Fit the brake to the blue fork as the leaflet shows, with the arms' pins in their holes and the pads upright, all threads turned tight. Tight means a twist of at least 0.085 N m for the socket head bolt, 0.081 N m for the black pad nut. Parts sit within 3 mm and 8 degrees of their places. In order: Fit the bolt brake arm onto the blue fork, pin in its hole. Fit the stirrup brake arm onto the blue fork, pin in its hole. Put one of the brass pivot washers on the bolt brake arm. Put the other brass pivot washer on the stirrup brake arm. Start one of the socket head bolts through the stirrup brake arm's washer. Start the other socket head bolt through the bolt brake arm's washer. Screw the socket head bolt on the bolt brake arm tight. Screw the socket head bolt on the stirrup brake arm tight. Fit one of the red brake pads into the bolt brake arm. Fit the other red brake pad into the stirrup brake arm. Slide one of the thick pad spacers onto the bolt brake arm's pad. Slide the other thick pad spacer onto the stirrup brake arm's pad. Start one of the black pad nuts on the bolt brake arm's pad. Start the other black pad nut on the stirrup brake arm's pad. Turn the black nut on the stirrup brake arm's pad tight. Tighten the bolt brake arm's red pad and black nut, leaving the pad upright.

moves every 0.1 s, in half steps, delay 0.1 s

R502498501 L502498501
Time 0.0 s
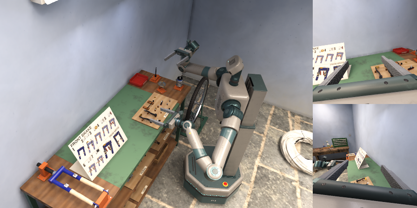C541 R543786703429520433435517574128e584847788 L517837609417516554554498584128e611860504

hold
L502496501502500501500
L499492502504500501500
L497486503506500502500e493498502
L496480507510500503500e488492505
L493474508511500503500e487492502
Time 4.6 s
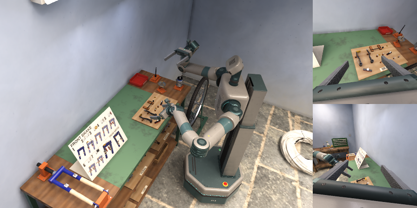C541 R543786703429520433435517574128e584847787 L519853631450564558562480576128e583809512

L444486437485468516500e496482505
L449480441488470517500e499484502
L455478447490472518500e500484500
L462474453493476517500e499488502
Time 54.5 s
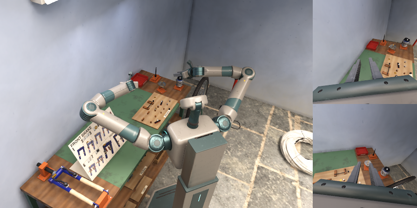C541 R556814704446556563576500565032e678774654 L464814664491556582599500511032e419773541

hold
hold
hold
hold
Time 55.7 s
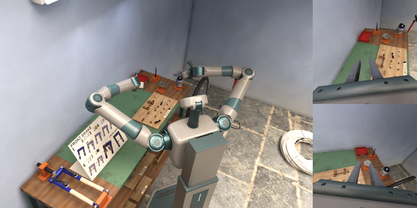C541 R556814705446556563576500565032e678774654 L478828669498573568600505498032e427768558

L614610530443532508500e594512660
L614608530443532508500
L612608530445532509500
L608608529445530509500
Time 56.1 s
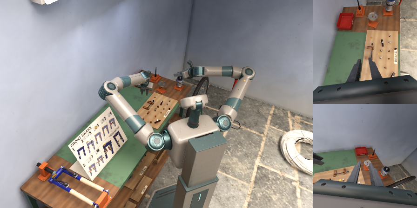C541 R557814705446556563576500565032e678774654 L498847675503592539597507477029e443768585

L603608525449528510500
L586604520458524508500
L563600513469518505500
L534590506482510503500
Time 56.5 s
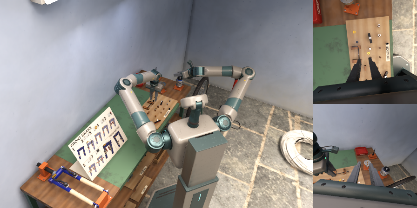C541 R557814705446556563576500565032e678774654 L516866680501600507591502459029e463780609

L512578502
L501550498
hold
hold
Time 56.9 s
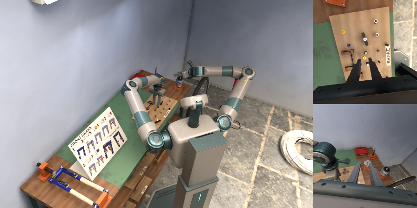C541 R557814705446556563576500565032e678774654 L520880681500600499590499455029e470790616

hold
hold
L499498498
hold
L497498497
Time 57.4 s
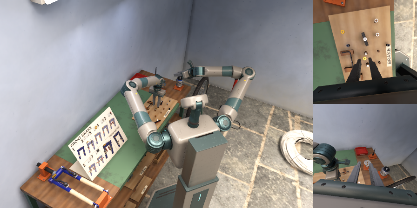C541 R557814705446556563576500565032e678774654 L520881681500600500590500455029e470790616

hold
hold
hold
L499516498
L499532498
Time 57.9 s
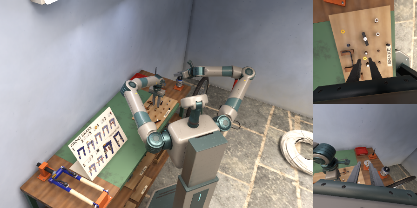C541 R557814705446556563576500565032e678774654 L520881681500600500590500455029e470790616

L499546498502502501500
L501544498
L501532498
hold
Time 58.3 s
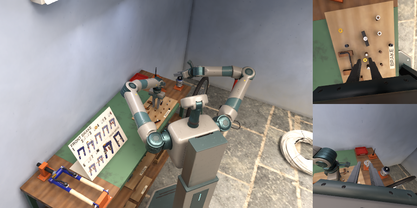C541 R557814705446556563576500565032e678774654 L520888681500600500589500455029e469794617

hold
hold
hold
L499500498500500500496
hold
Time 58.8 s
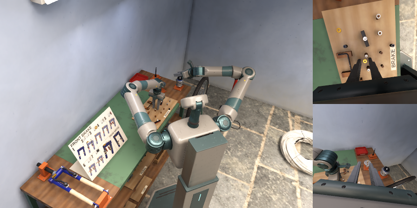C541 R557814705446556563576500565032e678774654 L520889681500600500589500455029e470795618

L499500498500500500496
hold
L499500498500500500496
Le506498502
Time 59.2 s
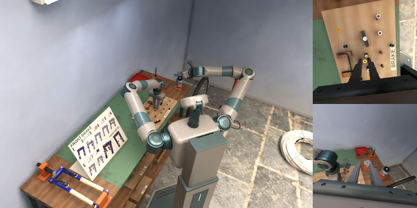C541 R557814705446556563576500565032e678774654 L520889681500600500589500455021e470795618

L499500498500500500496
hold
L499500498500500500496
hold
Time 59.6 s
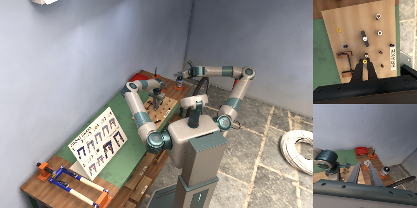C541 R557814705446556563576500565032e678774654 L520889682500600500589500455014e470794618

L499496498
L499476498
R497500497 L497448497502500499500
R487514500493504496500 L487420494507496498500
R474534505484508491500 L471404487516492496500
R452564513471514485500 L446394479526484495500
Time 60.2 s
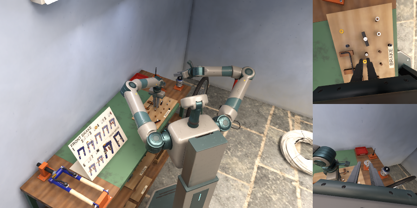C541 R556815705446557563576501565032e677773654 L519883682500600501589500455014e469790616

R435588520460520480500e374476545 L420388474540478493500
R424604523453524475500e347482550 L405386469547474491500
R422610524450526472500e333494550 L399384467549472490500
R420612522450526472500e324516549 L398382465549472490500
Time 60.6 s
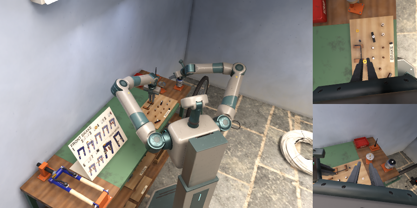C541 R547828709459574553583505556032e658769661 L508864678502597522594506466014e453776600

R422612524450526472500e322538544 L399382467551472490500
R422610522449524474500e319558537 L403384467549472490500
R425604521451524475497 L405388467548474492500
R430596518457522477500 L411394469544476492500e437498377
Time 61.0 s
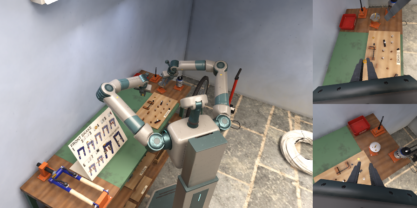C541 R533848714480593532591506541032e628774669 L490844673502586551599507485014e435768575

R437588514462520480500 L414400472542478494500e444508387
R446584513467518484500 L421404472540478493500e453516398
R459588511475514486500 L426408474538478493500e457524408
R473588506482510490500 L434416476535480494500e465526421
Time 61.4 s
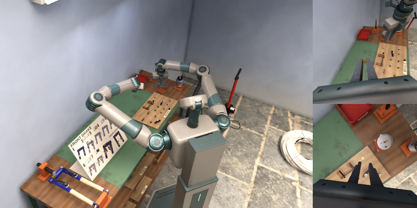C541 R522864717495600508596502528029e600788671 L475827668497570571600504500014e425768554

R486582504 L448436480526484495500
R497566503 L467456486518490497500
R504538501 L485476493
R504516499 L497488497504498501500
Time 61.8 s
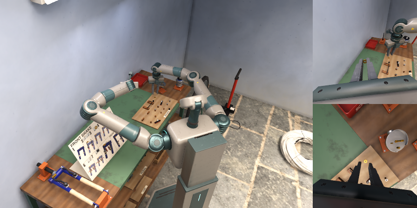C541 R517879718500600500597500524029e588800670 L464815664492557582599499510014e420772541

hold
L502498499
R502498499500500500500
hold
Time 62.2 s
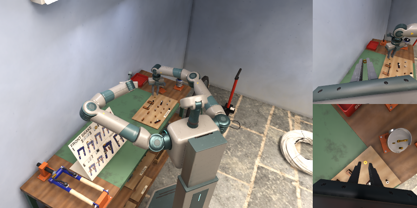C541 R518881718500600500597500524029e589801670 L463814664491556582599500511014e419773540

hold
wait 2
R504496499 L504498499
R506496500 L508498500
hold
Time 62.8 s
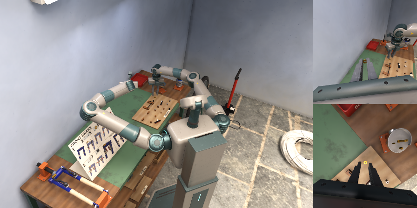C541 R518881718500600500597500524029e588802670 L464814664491556582599500511014e419773540

hold
hold
hold
R502516499
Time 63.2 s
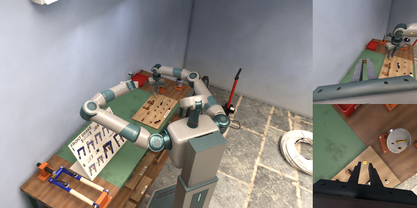C541 R518881718500600500597500524029e589801671 L464814665491556582599500511014e420773541

R502534499500502500500
R505548497
R505546497
R505532497
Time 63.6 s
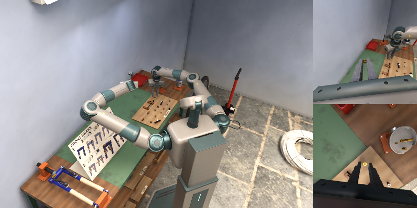C541 R518887718500600500597500523029e588804671 L464814665491556582599500511014e420773541

hold
hold
hold
hold
R502500499500500500496
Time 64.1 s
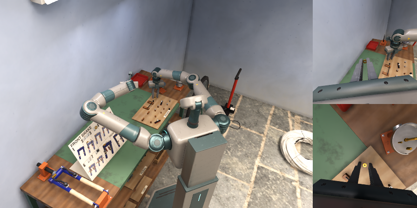C541 R518889718500600500597500523029e588806671 L464814664491556582599500511014e420773541

hold
R502500499500500500496
hold
R502500499500500500496
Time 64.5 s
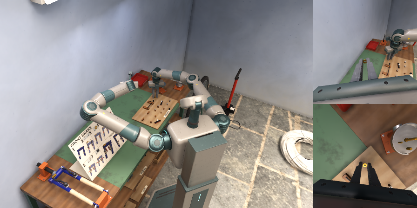C541 R518889718500600500597500523021e588806671 L464814665491556582599500511014e420773541

hold
R502500499500500500496
hold
R503500497500500500496
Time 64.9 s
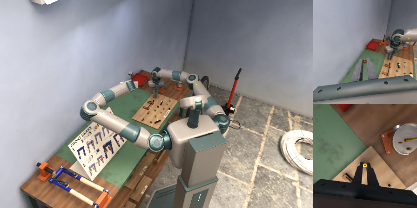C541 R518889718500600500597500523014e588806671 L464814665491556582599500511014e420773541

hold
R503496497
R504474499
R505446497502500501500
R514414496509498505500
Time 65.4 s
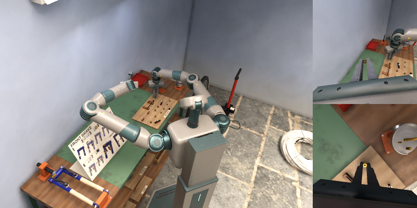C541 R518888718500600500597500523014e588806671 L464814665491556582599500511014e420773541

R526398491516492509500
R543394488525488514500
R555396483530484517500
R562396481536482519500
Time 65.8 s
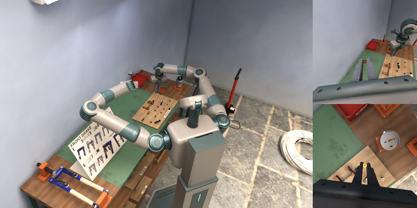C541 R522871717495599511596502528014e599793672 L464814665491556582599500511014e420773541

R570386477542478521500
R575374473547474525500e663412472
R580366470551472526500e672424462
R583362467550472528500e675444454
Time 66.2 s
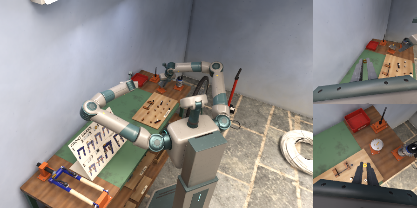C541 R534852713479591535591505541014e626776670 L464814665491556582599500511014e420773541

R583362467550472528500e672466449
R581364468550474528500e665488445
R573374472547476525500e650506447
R562392473542480521500e625518454
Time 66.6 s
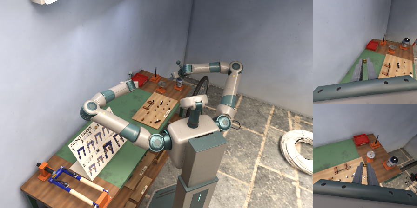C541 R548828708458572555582504557014e657768661 L464814665491556582599500511014e420773541

R546418480531484516500
R531444486520490510500
R515470492511494505500
hold
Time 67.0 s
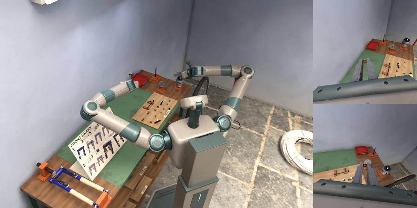C541 R556814705447557563576501565014e675771654 L465814665491556582599500511014e420773541

hold
R501498498
hold
R502498499
hold
B497504504
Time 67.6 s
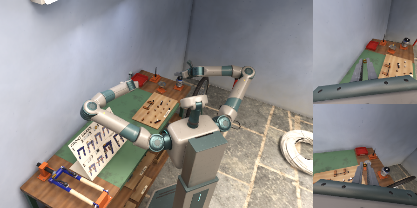C541 R556814705446556563576500565014e677772653 L464814665491556582599500511014e420773541

B489514514
B478526527
B469536538
L491494483 B463542546
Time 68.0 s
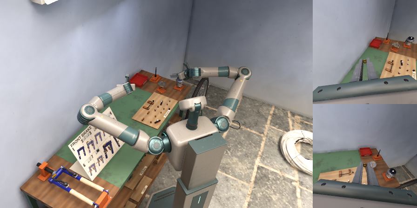C541 R544815697442556559572501569014e670772651 L455814652486556581599500517014e416773529

B461545549
B462544547
B467538541
B474529532
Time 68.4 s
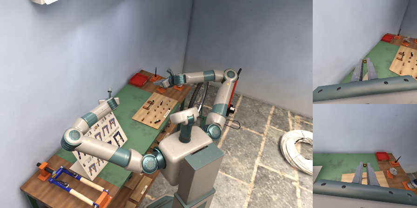C541 R511813666436556552563500578014e643772641 L428814610476556580596499529014e408773486

B484518520
B493509510
B495511511
B489523521
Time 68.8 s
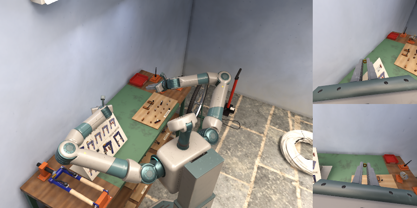C541 R500813655433556549558500581014e631772634 L421814594472556578594500535014e407773465

B481537533
B475548542
B472553547
B472553547
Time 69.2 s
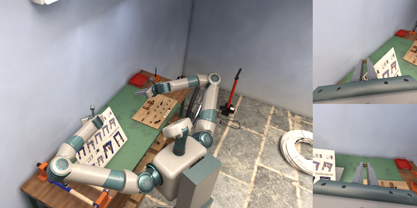C541 R477814632428556541550500587014e612772626 L404814563464556575590500544014e403773437

B475547543
B480538535
B487525524
B494512512
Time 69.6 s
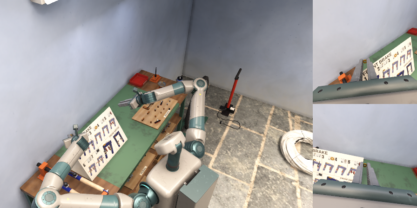C541 R453813602424556533540500592014e586772611 L388814526456556570584499554014e402773398

B497510509
B496520517
B491536530
B488549540
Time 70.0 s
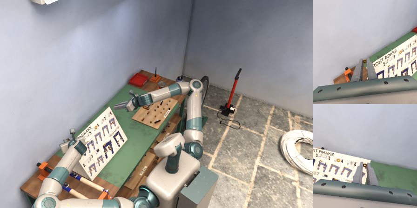C541 R445815595422556529536501593014e578772606 L384814516452557567582501558014e402772387

B485557546
B485559547
B485554544
B488545537
